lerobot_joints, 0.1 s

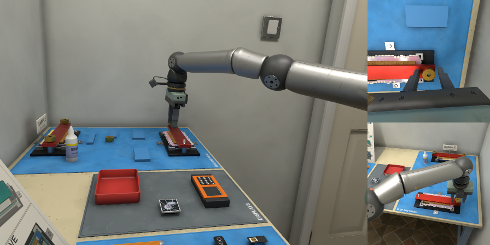R joints 43 76 -33 22 33 82 120, 534 -567 52, 4 -4 -100, 8 -100 5, 44. Torso joints 463. Base. Camera 729 413 299, -23 -94 -24, -97 22 6
{"j1.pos": 43.2, "j2.pos": 76.2, "j3.pos": -33.2, "j4.pos": 21.6, "j5.pos": 32.6, "j6.pos": 82.2, "j7.pos": 120.5, "grip.pos": 40, "t1.pos": 462.7, "forward.pos": 0.0, "left.pos": 0.0, "turn_left.pos": 0.0}

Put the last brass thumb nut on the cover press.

{"j1.pos": 42.9, "j2.pos": 75.0, "j3.pos": -33.2, "j4.pos": 22.1, "j5.pos": 32.5, "j6.pos": 82.5, "j7.pos": 121.0, "grip.pos": 40, "t1.pos": 462.7, "forward.pos": 0.1, "left.pos": 0.0, "turn_left.pos": 0.0}
